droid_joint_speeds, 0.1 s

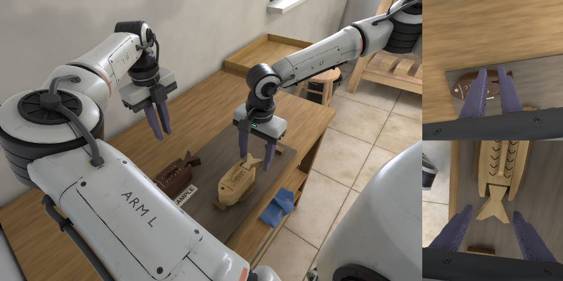R joints 101 9 -108 89 -78 74 -36, 445 4 55, 0 0 -100, 93 38 1, 70. L joints 109 26 -113 61 -68 86 53, 590 220 154, 0 0 -100, 36 -93 0, 18. Torso joints 272. Base. Camera 95 285 576, 66 -28 -70, -45 -89 -7

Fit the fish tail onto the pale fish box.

[0.11, 0.02, 0.09, 0.00, 0.10, 0.12, -0.03, 0.46, 0.00, 0.00, 0.00, -0.01, 0.00, 0.00, -0.01, 0.86, 0.000, 0.000, 0.000, 0.00]
